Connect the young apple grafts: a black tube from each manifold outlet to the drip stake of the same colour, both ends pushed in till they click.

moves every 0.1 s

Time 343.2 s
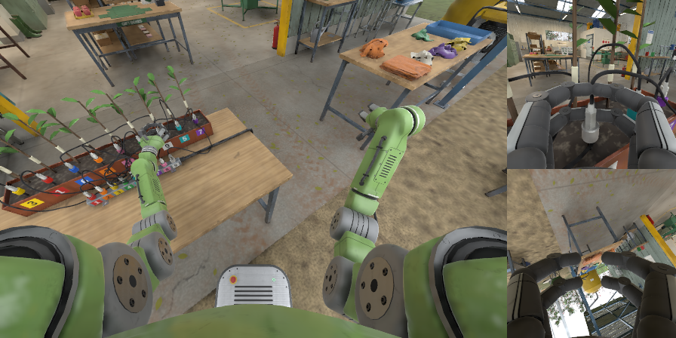C555 R620610383536557574435459564024t518480631i518520630m482520631r482480631e571620282 L384640412490495599600500510000t518506631i518495630m482489630r482511627e428631284 E500555

hold
L500498498t500476477
L500500498t500483484i500527475m500528477r500474482
Lt500499495i500505493m500510493r500492497
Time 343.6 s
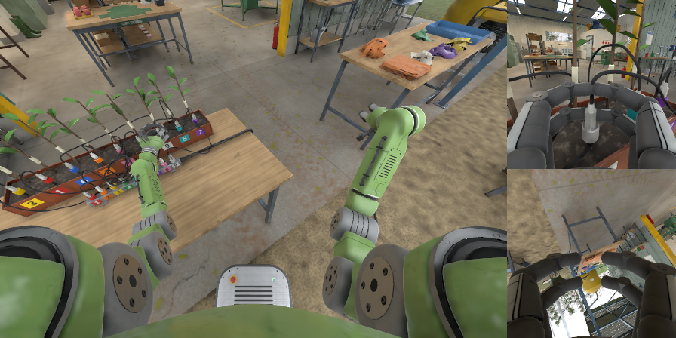C555 R620610383536557574435459564024t518480631i518520630m482520631r482480631e571620282 L383641412490494599600500510000t519507630i518495630m482488630r482511627e428631284 E500555

L500501498t500512500i500487500m500494500r500507503
Lt500514500i500484501m500491500r500510503
Lt500513501i500483502m500491500r500511503
Lt500506501i500492501m500492500r500507502
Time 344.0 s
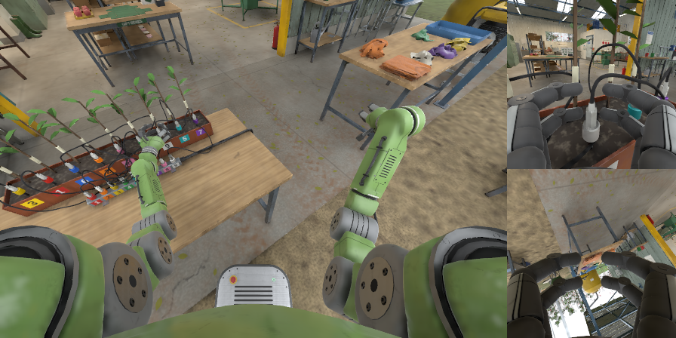C555 R620610383536557574435459564024t518480631i518520630m482520631r482480631e571620282 L383641412490494599600500510026t519521630i518480631m482481631r482520630e428631284 E500555

Lt500500501i500498500r500502500
Lt500498500m500496500r500499500
hold
Li500501500m500499500
Lr500499500
Lm500501500
L500500498
Lm500501501
Lm500501501
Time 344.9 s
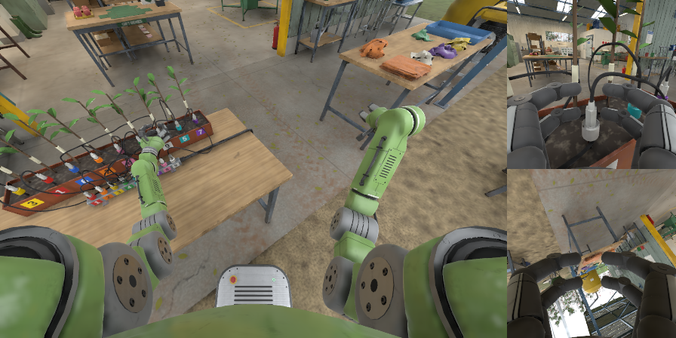C555 R620610383536557574435459564024t518480631i518520630m482520631r482480631e571620282 L383641412490495599600500510024t519520630i518480630m482479631r482520631e428631284 E500555

hold
hold
Rt500494500i500506500m500506500r500494500 L501495483
Rt500488501i500511500m500511500r500489500 L503489468
Rt500486504i500516506m500516506r500484506 L506475461501501500500m500501500
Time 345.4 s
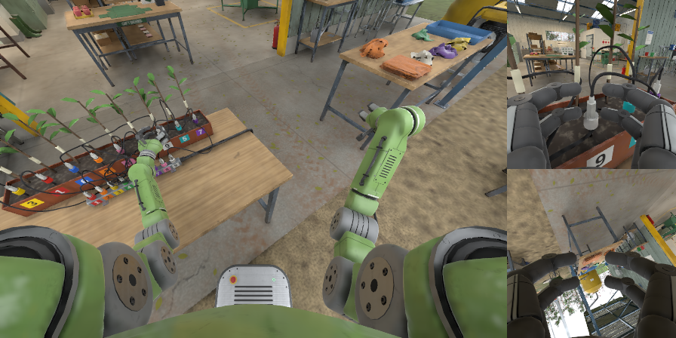C555 R620610383536557574435459564039t518472632i518527631m482527631r482473631e571620282 L384639404490495599600499510024t519520630i518480630m482480631r482520631e430634278 E500555

Rt500486510i500518514m500518514r500482514 L508459463502502500500
Rt500484514i500516514m500519514r500481514 L507448469501502501500
Rt500483510i500518509m500518509r500482509 L502444474500501502500
Rt500483506i500518504m500517504r500483504 L491444475499499505500
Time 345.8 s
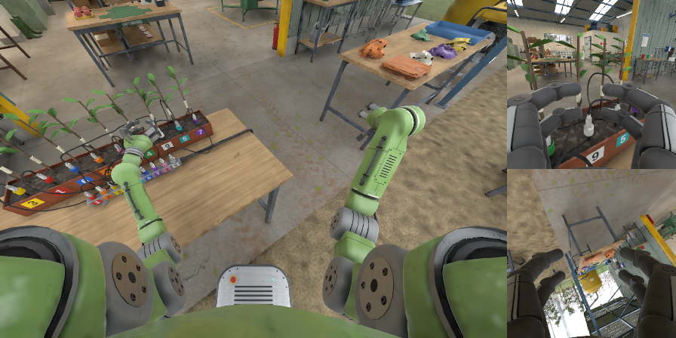C555 R620610384536557574435459564081t518452646i518549646m482550646r482450646e571620283 L386618392492495600600502508024t519520630i518480630m482480631r482520631e434636269 E500555

Rt500482501i500519501m500517501r500483501 L480450472498497510500
Rt500480500i500519500m500518500r500482500 L468461468497495515500
Rt500482500i500516500m500516500r500484500 L459472465497494517500
L455480463497492515500
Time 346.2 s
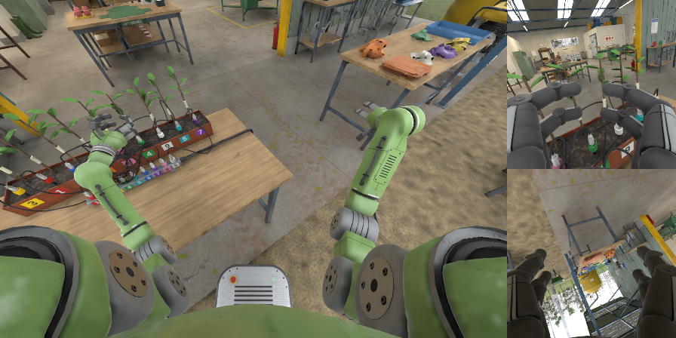C555 R620610384536557574435459564126t518428647i518572646m482572647r482428647e571620282 L371603379485497599596523515024t519520630i518480630m482480631r482520631e431633266 E500555

Rt500496500m500504500 L455483461498491512500t500503500i500497500m500497500r500503500
L456485459499490509500t500509500i500492500m500491500r500508500
L457486458499489508500t500513502i500486503m500486502r500514503
L458486457499488508500t500514507i500483510m500483510r500517510
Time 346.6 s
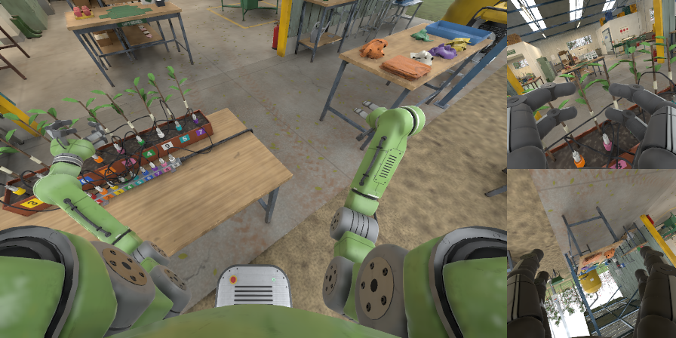C555 R620610384536557574435459564126t518426647i518574647m482574647r482426647e571620282 L353597362472496596589536528044t519530632i518470632m482471632r482529632e427632262 E500555

L460485457499488508500t500517515i500485514m500485514r500515514
L461485456498488508500t500516513i500482512m500481512r500518512
L462485454498487508500t500516508i500482507m500482507r500518507
L463485453497487508500t500516502i500481502m500481502r500519502
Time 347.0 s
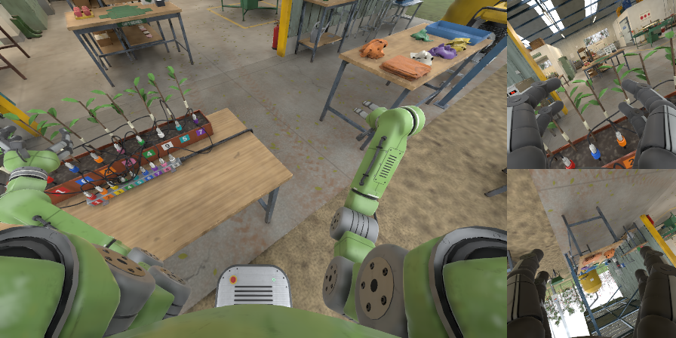C555 R620610384536557574435459564126t518426647i518574647m482574647r482426647e571620282 L336591343456495590578546541087t519550647i518448647m482448647r482552647e424631258 E500555

L464485453496487508500t500520500i500482500m500482500r500519500
L467484454496487508500t500520500i500482500m500482500r500518500
L471486457496488507500t500514500i500487500m500487500r500513500
L478488464497490506500r500507500
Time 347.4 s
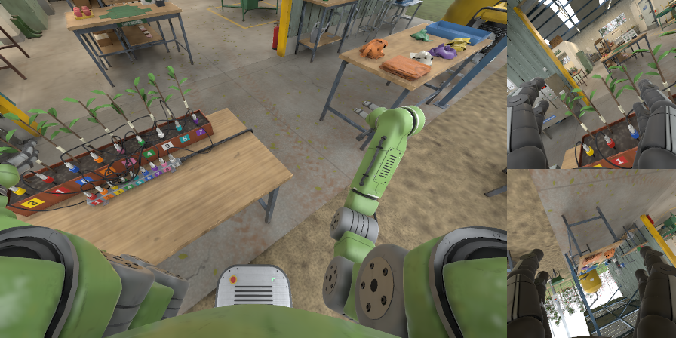C555 R620610384536557574435459564126t518426647i518574647m482574647r482426647e571620283 L322585325442494581565557550126t519573647i518427646m482427646r482573646e421630254 E500555

L484491473497493505500i500498500m500498500
L491495485498496503500
L497498494
hold
hold
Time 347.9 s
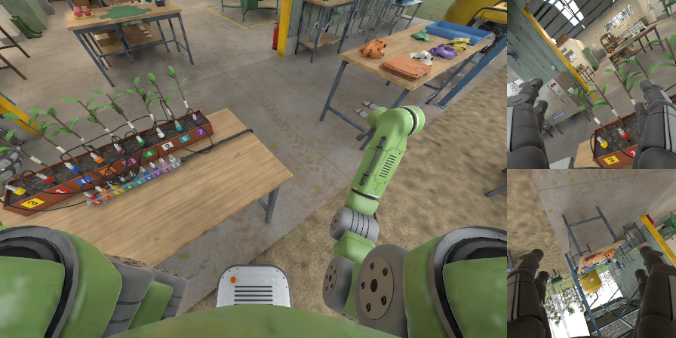C555 R620610384536557574435459564126t518426647i518574647m482574647r482426647e571620283 L318584320438494579560561552126t519574647i518426646m482426646r482574646e419629253 E500555

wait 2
R501499499 L501498499
hold
L501499500
hold
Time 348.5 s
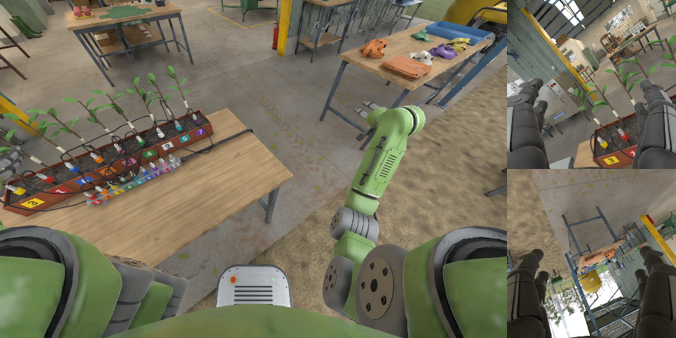C555 R620610384536557574435459564126t518426647i518574647m482574647r482426647e571620283 L319584320438494579560560552126t519574647i518426646m482426646r482574646e419629253 E500555

hold
hold
hold
hold
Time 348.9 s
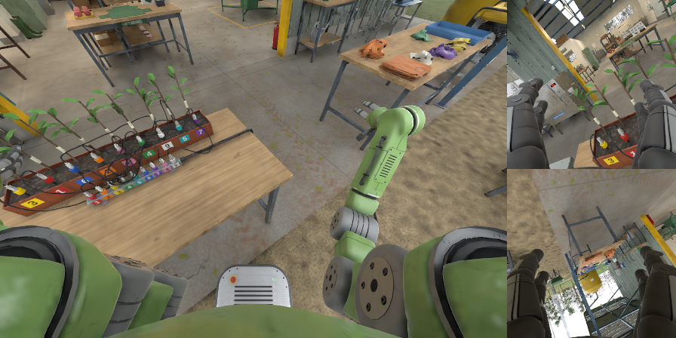C555 R620610384536557574435459564126t518426647i518574647m482574647r482426647e571620283 L319584320438494579560560552126t519574647i518426646m482426646r482574646e419629253 E500555

hold
hold
hold
hold
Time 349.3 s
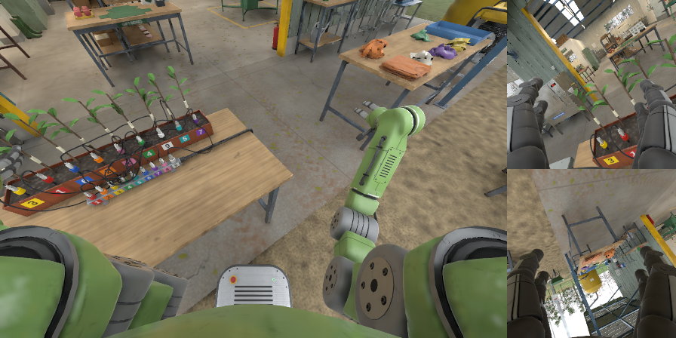C555 R620610384536557574435459564126t518426647i518574647m482574647r482426647e571620283 L319584320438494579560560552126t519574647i518426646m482426646r482574646e419629253 E500555

done
